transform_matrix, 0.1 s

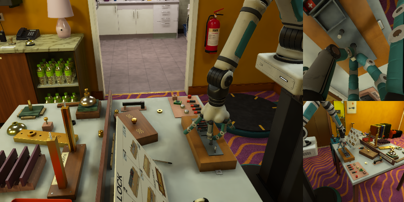R 488 237 88, -1 -3 -100, -1 100 -3, 8, tips 0 -11 146, 99 -32 140, 7 10 146, -7 10 147, -99 -32 140. Base. Camera 810 996 662, -9 -88 -47, -99 11 -1
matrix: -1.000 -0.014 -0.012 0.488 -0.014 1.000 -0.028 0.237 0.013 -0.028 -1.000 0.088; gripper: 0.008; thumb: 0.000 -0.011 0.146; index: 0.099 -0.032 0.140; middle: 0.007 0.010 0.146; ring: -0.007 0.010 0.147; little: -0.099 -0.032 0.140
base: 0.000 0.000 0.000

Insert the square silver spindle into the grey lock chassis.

matrix: -1.000 -0.014 -0.013 0.487 -0.013 1.000 -0.028 0.237 0.013 -0.028 -1.000 0.088; gripper: 0.000; thumb: 0.000 -0.009 0.145; index: 0.100 -0.033 0.139; middle: 0.005 0.008 0.145; ring: -0.005 0.008 0.146; little: -0.101 -0.033 0.139
